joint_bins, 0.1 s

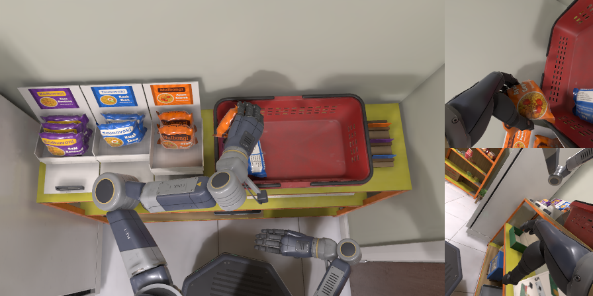R joints 65 -13 -46 100 56 -112 -99, 289 -47 726, -3 50 -87, -6 87 50, 96, tips 16 -18 120, 21 111 121, 4 112 123, -12 112 119, -28 110 98. L joints 33 84 -62 111 34 -91 23, 552 130 1075, 50 35 -79, -82 49 -31, 82, tips 16 8 124, 22 -90 125, 4 -87 125, -13 -84 121, -28 -86 109. Torso joints 494. Base. Camera 221 106 2061, 26 5 -96, 21 -98 0

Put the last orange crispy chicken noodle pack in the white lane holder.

128 128 128 128 128 128 128 255 128 128 128 128 128 128 128 128 128 128 128 128 128 128 128 143 124 128 136 132 139 111 177 128 128 128 128 128 128 128 128 128 128 128 128 128 128 128 128 128 128 128
